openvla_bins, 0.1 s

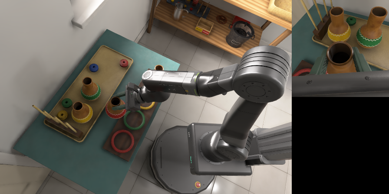R -139 25 837, -86 23 46, -4 -93 38, 47. Base. Camera 991, 13 -38 -91

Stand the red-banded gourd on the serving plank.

133 146 123 128 124 121 86 128 128 128
